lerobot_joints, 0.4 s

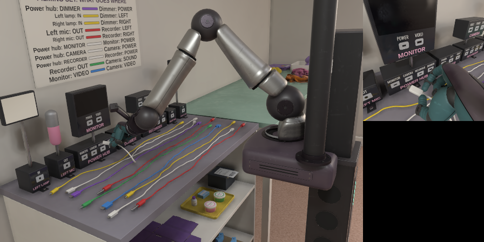R joints -16 45 22 101 69 -51 0, 630 226 100, 56 31 -77, 63 -76 16, 2, tips 17 34 107, 19 56 109, 7 45 63, -10 43 56, -22 42 51. Torso joints 623. Base. Camera -195 988 519, 53 -80 -30, -84 -54 -5
{"j1.pos": -15.7, "j2.pos": 44.8, "j3.pos": 21.9, "j4.pos": 101.5, "j5.pos": 68.5, "j6.pos": -51.4, "j7.pos": 0.1, "grip.pos": 2, "thumb_x.pos": 17.3, "thumb_y.pos": 33.8, "thumb_z.pos": 107.0, "index_x.pos": 18.9, "index_y.pos": 56.3, "index_z.pos": 108.6, "middle_x.pos": 6.7, "middle_y.pos": 44.9, "middle_z.pos": 62.7, "ring_x.pos": -9.9, "ring_y.pos": 43.4, "ring_z.pos": 55.6, "little_x.pos": -22.1, "little_y.pos": 42.0, "little_z.pos": 51.0, "t1.pos": 623.2, "forward.pos": 0.0, "left.pos": 0.0, "turn_left.pos": 0.0}

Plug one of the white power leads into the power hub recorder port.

{"j1.pos": -15.4, "j2.pos": 49.3, "j3.pos": 22.9, "j4.pos": 92.3, "j5.pos": 89.2, "j6.pos": -60.7, "j7.pos": -5.0, "grip.pos": 0, "thumb_x.pos": 19.3, "thumb_y.pos": 47.8, "thumb_z.pos": 99.0, "index_x.pos": 20.9, "index_y.pos": 43.3, "index_z.pos": 100.6, "middle_x.pos": 6.7, "middle_y.pos": 44.9, "middle_z.pos": 62.6, "ring_x.pos": -9.9, "ring_y.pos": 43.6, "ring_z.pos": 55.4, "little_x.pos": -21.5, "little_y.pos": 41.2, "little_z.pos": 51.4, "t1.pos": 623.2, "forward.pos": 0.0, "left.pos": 0.1, "turn_left.pos": 0.0}
